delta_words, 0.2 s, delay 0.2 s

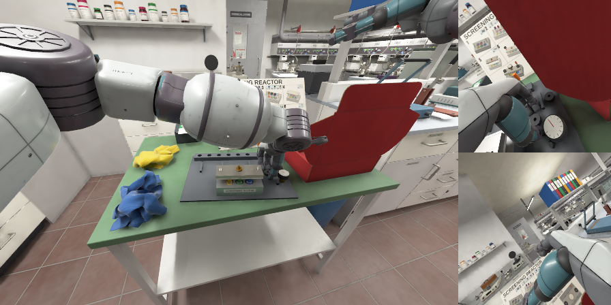R 266 -47 444, -71 26 66, 61 -24 75, 119, tips 21 -14 152, 30 130 154, 6 130 155. L 149 376 460, 0 100 0, 20 0 -98, 33, tips 21 -31 153, 34 -85 155, 9 -85 154. Camera 405, 0 54 84, 100 0 0

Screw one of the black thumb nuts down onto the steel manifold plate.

L right 0 close 11t500495500i500506500m500505500
